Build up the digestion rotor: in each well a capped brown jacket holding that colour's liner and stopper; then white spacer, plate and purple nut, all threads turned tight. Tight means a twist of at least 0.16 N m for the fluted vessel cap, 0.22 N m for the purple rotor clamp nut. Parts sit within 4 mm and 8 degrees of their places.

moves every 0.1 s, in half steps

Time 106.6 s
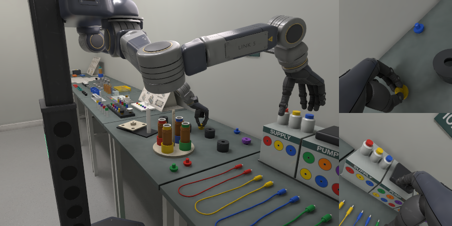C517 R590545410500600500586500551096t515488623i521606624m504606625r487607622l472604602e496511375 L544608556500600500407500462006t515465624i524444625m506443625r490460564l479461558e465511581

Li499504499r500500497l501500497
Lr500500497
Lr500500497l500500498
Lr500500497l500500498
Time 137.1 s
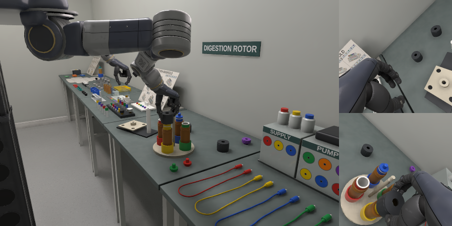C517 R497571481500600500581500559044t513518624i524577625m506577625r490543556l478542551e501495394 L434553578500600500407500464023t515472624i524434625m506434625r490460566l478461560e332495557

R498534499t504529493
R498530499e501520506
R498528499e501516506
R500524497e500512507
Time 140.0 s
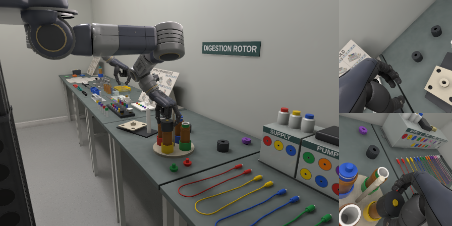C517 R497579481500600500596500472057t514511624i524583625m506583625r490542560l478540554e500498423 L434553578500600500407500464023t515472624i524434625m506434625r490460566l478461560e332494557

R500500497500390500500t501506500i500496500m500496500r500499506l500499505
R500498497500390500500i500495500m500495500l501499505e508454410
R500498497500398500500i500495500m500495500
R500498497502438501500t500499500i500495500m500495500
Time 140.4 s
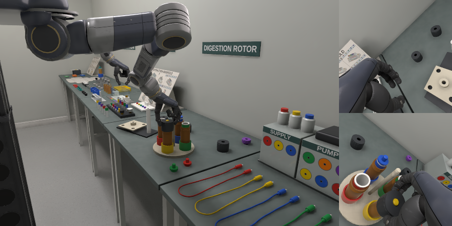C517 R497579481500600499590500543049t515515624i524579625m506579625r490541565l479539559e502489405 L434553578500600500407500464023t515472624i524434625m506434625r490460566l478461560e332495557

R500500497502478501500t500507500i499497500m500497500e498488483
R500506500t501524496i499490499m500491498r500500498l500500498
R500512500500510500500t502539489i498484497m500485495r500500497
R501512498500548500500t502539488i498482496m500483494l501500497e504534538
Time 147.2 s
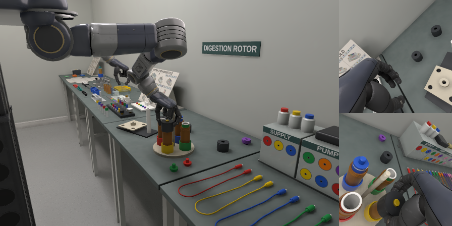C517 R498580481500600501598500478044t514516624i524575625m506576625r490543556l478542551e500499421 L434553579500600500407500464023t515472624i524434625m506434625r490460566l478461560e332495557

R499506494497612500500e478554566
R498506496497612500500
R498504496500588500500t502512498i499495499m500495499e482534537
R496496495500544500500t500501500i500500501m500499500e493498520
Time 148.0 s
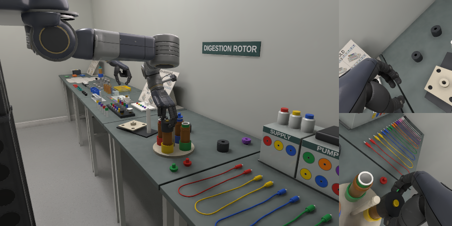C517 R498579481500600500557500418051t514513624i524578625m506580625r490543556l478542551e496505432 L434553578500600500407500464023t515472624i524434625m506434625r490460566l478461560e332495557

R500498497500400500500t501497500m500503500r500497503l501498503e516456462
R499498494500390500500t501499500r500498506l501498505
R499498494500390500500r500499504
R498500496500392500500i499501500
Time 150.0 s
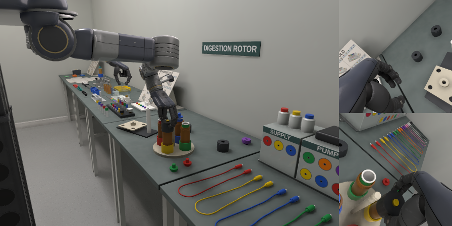C517 R498580481500600500556500417045t514515624i524576625m506576625r490541558l479540552e496508432 L434553579500600500407500464023t515472624i524434625m506434625r490460566l478461560e332495557

R498496496500514500500t499499500i500501500m500501500e498494506
R498496496t500498500i500503500m500503500
R497496498500476500500t500498500i500504500m500504500r500500501e503476500
R498498499500432500500t501494500i500506500m500506500r500500502l501500502
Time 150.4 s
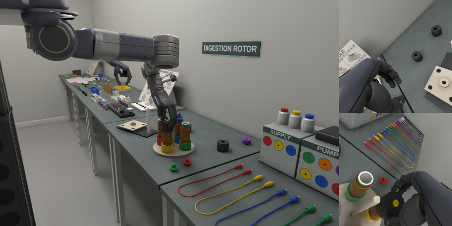C517 R498579481500600500557500418051t513513624i524579625m506579625r490540559l478539553e496505432 L434553578500600500407500464023t515472624i524434625m506434625r490460566l478461560e332495557

R500498497500402500500t501496500i500504500m500504500e517454465
R499500494500392500500t501499500r500500502l500500502
R499498494500390500500t501501500r500500502l500500502
R500498497502390501500r500500502
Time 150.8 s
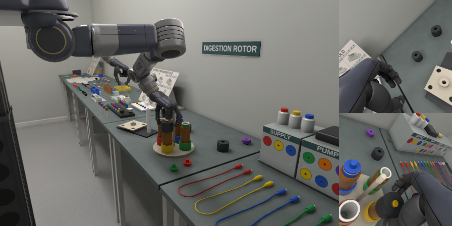C517 R498579481500600500598500482058t514510624i524583625m506583625r491539562l479539556e500496421 L434553579500600500407500464023t515472624i524434625m506434625r490460566l478461560e332495557

R498498499500390500500t501506500i500495500m500495500r499501504l500500504e510458417
R497498498500390500500e504450412
R497498498500416500500i500495500
R500500497502460501500t500504500i500496500m500496500r500500501
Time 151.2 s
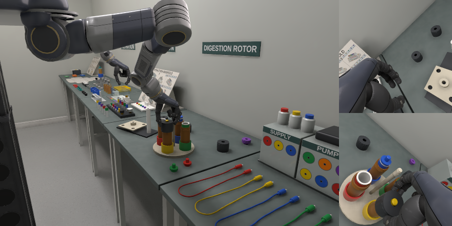C517 R497579481501600499583500555049t515514624i524579625m506578625r490540566l478539560e502487404 L434553578500600500407500464023t515472624i524434625m506434625r490460566l478461560e332495557

R501504498t500506500i499497500m500498500
R501512498t501521496i499490498m500491498r500500498l501500498
R501514498500526500500t503536490i498482496m500484495r500500497e503524522
R501510498500570500500t503538488i498481496m500483495l501501497e503538560
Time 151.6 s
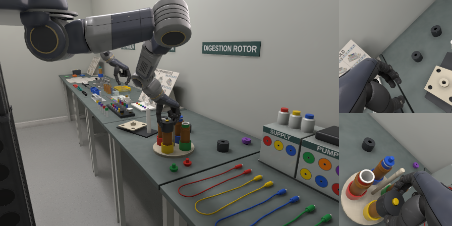C517 R497580481500600500582500557044t515517624i524577625m506576625r490540565l479539559e502489404 L434553578500600500407500464023t515472624i524434625m506434625r490460566l478461560e332495557

R501510498500602500500t504536489i498481496m500483495r500500497e499552584
R501510498500612500500t504533491i498482497m500484496r500500497l501500497e492562587
R501510496500614500500t505528493i498485498m500487497r500500497l500500498e486558582
R501510496498614499500t505523495i498488498m500489498r500500497l500500498e480556576
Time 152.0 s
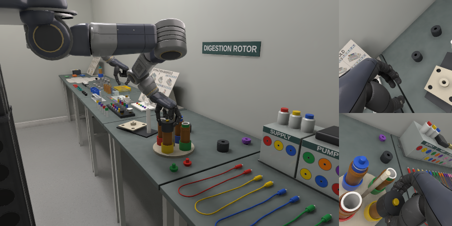C517 R498580481500600501598500479043t513517624i525576625m506576624r490540561l479540555e500499421 L433553579500600500407500464023t515472624i524434625m506434625r490460566l478461560e332495557

R498510496497614500500t505517497i498492499m500492499r500501497l500500498e478552566
R498508496499614502500t505513498i498494499m500495499l500501498e476550555
R498504496500588500500t502507500i499497500m500497500r500500499l500500499e482534537
R496498495498544499500t499501500i501500500m500499500r500499502l500500501
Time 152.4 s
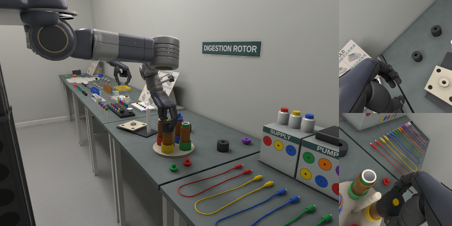C517 R498580481500600500556500417045t514516624i524576625m506576625r490541558l478540553e496508432 L434553579500600500407500464023t515472624i524434625m506434625r490460566l478461560e332495557

R498494496t499499500i501501500m500501500e497492510
R498496496t500498500i500502500m500503500r500500501
R498498496500476500500t500497500i500504500m500504500e503480500
R497498498500432500500t501494500i500506500m500506500r500500502l500500502e510464483
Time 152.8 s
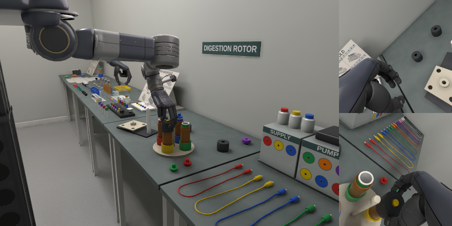C517 R498580481500600500553500415050t513513624i525578625m506578625r490540560l478540554e496505432 L434553579500600500407500464023t515472624i524434625m506434625r490460566l478461560e332495557

R500496497500402500500t501497500i500504500m500504500r500500503e517452465
R498498496500392500500t501499500i499502500r500500504
R500500497500390500500t501501500r500501503l500500502
R500500497500390500500r500500502
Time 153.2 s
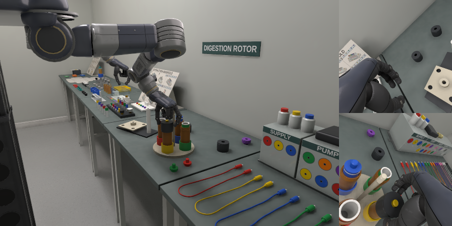C517 R498579481500600500598500483058t514510624i524583625m506583625r490540564l478540556e500496421 L434553578500600500407500464023t515472624i524434625m506434625r490460566l478461560e332495557

R500498497500392500500t501506500i500495500m500495500r500500502l501499503e512460411
R500498497502392501500r500500502e504452408
R498498496502416501500i500495500m500495500
R498498496500458500500t500504500i500496500m500496500
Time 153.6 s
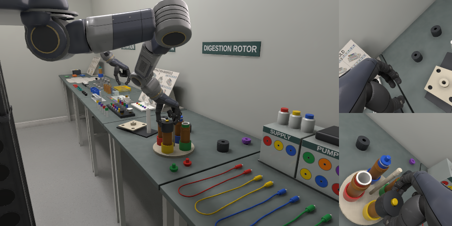C517 R497579481500600500584500555049t515514624i524579625m506578625r490540566l479539559e502488404 L434553578500600500407500464023t515472624i524434625m506434625r490460566l478461560e332495557

Rt500507500
Rt501522496i499489498m500491498r500500497l500500498
Rt503536489i498481496m500484495
Rt503536489i498481496m500483495r500500497l501500497
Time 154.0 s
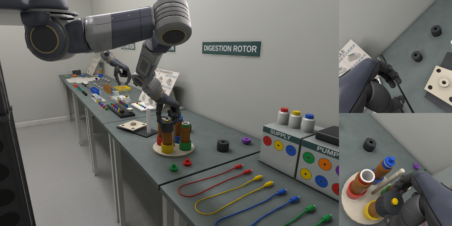C517 R497579481500600499581500559044t515517624i524577625m506576625r490540565l479539558e501487403 L434553579500600500407500464023t515472624i524434625m506434625r490460566l478461560e332495557

R501500498t503532491r500500497
R501506498t503527493i498484497m500485496r500500497l501501498
R498514499500508500500t502521495i498487498m500489497r500500497l500500498
R500514497500546500500t502516497i498490499m500492498r500500497l500500498e503532540
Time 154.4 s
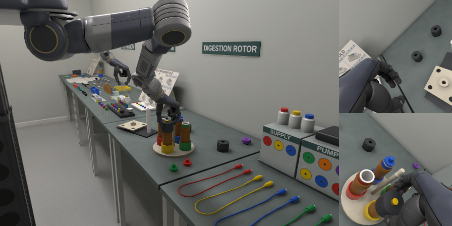C517 R497580481500600500582500557044t514517624i524577625m506575625r490540561l479540555e502488403 L433553578500600500407500464023t515472624i524434625m506434625r490460566l478461560e332495557

R500512497502588501500t503513498i499493499m500495499l500500498e500548573
R501512498500608500500t503512499i499494499r500501497l500501498e496558588
R500512497499612502500t503514498i499493499l500501498e487560590
R498510496499612502500t504520497i499491499m500493499e482558580
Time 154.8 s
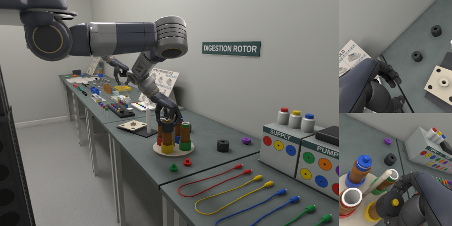C517 R498580481500600500599500489045t513515624i524576625m506575624r491541557l479540552e501498419 L433553578500600500407500464023t515472624i524434625m506434625r490460566l478461560e332495557

R498510496500612500500t505525495i499489498m500491498r499501499l500501499e477560573
R498510496498612499500t505527495m500490498e476554562
R498508496499604502500t504520497i499491499m500492499e477546550
R500502497499566502500t501507500i499497500m500497500r501500500e487520528
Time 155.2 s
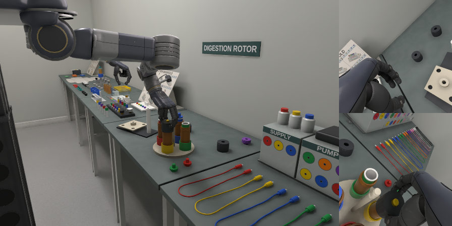C517 R498580481500600500560500420044t513516624i525576625m506575625r490542557l478541551e496508431 L433553579500600500407500464023t515472624i524434625m506434625r490460566l478461560e332495557

R500498497500526500500t500499500i500501500m500501500r501499500l500499500
R500496497t500497500i500502500m500502500e498492509
R498498496500494500500t501497500i500503500m500503500e501482506
R497498498500454500500t501496500i500504500m500504500e507470490
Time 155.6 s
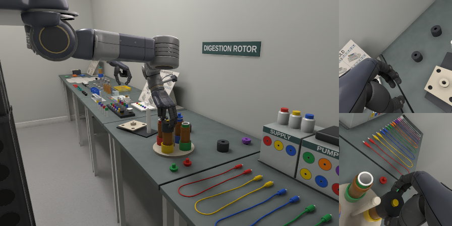C517 R498580481500600500553500415050t513513624i525578625m506577625r491541557l478540551e496506433 L434553578500600500407500464023t515472624i524434625m506434625r490460566l478461560e332495557

R498498499501412498500t501497500i499505500m500505500r500499502l501499502e515458471
R500498497500394500500t501499500m500504500r499500505l501499505
R499500494500390500500t501500500r499500505
R501500496500390500500r500500503
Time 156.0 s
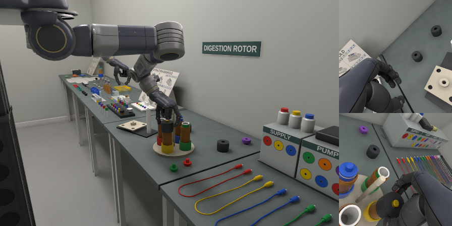C517 R498580481500600500596500473057t514510624i524583625m506582625r490540561l479539556e500498423 L434553579500600500407500464023t515472624i524434625m506434625r490460566l478461560e332495557

R500498497500392500500t501505500i500496500m500496500r500500505l500500504e513458420
R498498499500392500500t501506500i500495500m500495500e508454413
R497498498500398500500i500495500m500495500e500454420
R498498496502436501500t500499500i500495500m500496500
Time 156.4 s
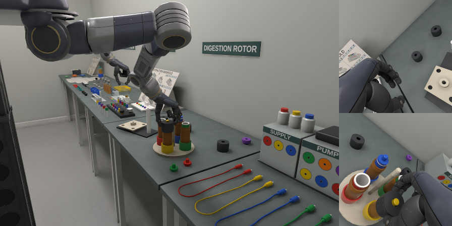C517 R497580481500600499586500550048t515515624i524579625m506578625r490540566l479539559e502488406 L434553578500600500407500464023t515472624i524434625m506434625r490460566l478461560e332495557

R500500497502478501500t501513499i499494500m500495499r500500499l500500499
R501508498t502530494i499487498m500488497r500500497l501500497
R500514500500508500500t503541487i498481496m499483495
R501512498500548500500t503536489i499482496m499484495r500500497l501501497e504530538
